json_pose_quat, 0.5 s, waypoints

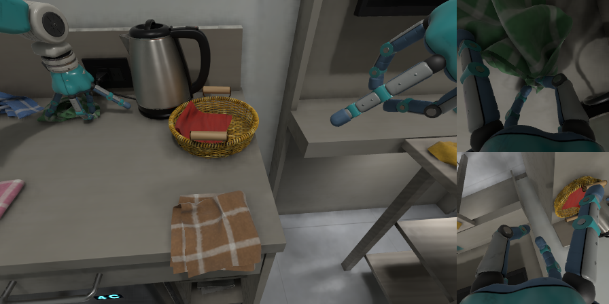R 449 -120 318, 50 30 -82, 55 62 56, 16, tips 0 -15 123, 91 0 113, 0 14 123, -96 0 108. L 564 478 142, 10 3 -99, 91 39 11, 12, tips 0 13 123, 95 0 110, 0 -12 121, -96 0 109. Base. Head 13 41. Camera 158 18 442, 73 16 -66, 22 -98 0
{"right": {"position": [0.449, -0.120, 0.318], "rotation": [0.182, 0.362, 0.881, 0.243], "gripper": 0.016, "thumb": [0.000, -0.015, 0.123], "index": [0.091, 0.000, 0.113], "middle": [0.000, 0.014, 0.123], "ring": [-0.096, 0.000, 0.108]}, "left": {"position": [0.564, 0.478, 0.142], "rotation": [0.034, 0.550, 0.834, 0.042], "gripper": 0.012, "thumb": [0.000, 0.013, 0.123], "index": [0.095, 0.000, 0.110], "middle": [0.000, -0.012, 0.121], "ring": [-0.096, 0.000, 0.109]}, "base": [0.000, 0.000, 0.000], "head": [0.218, 0.721]}

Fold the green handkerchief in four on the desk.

{"right": {"thumb": [0.000, -0.016, 0.123], "index": [0.095, 0.000, 0.109], "middle": [0.000, 0.015, 0.123], "ring": [-0.097, 0.000, 0.108]}, "left": {"position": [0.563, 0.479, 0.138], "rotation": [0.033, 0.550, 0.834, 0.042], "gripper": 0.000, "thumb": [0.000, 0.009, 0.124], "index": [0.097, 0.000, 0.107], "middle": [0.000, -0.007, 0.123]}, "head": [0.221, 0.722]}
